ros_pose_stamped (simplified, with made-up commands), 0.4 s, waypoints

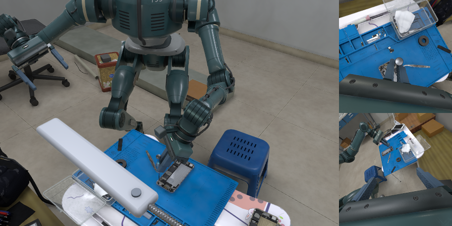R 435 -238 755, 34 72 -60, 78 -57 -24, 110. L 599 150 571, 20 -45 -87, -92 -39 -1, 9. Camera 1133 235 1196, -78 -9 -61, -13 99 2
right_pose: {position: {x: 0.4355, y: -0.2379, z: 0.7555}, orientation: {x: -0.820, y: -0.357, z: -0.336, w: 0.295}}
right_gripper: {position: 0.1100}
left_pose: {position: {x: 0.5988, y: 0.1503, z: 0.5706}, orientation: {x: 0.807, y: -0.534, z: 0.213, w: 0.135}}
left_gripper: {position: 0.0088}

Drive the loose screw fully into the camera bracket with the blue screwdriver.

left_pose: {position: {x: 0.5946, y: 0.1459, z: 0.5709}, orientation: {x: 0.956, y: -0.152, z: 0.247, w: 0.036}}
left_gripper: {position: 0.0000}
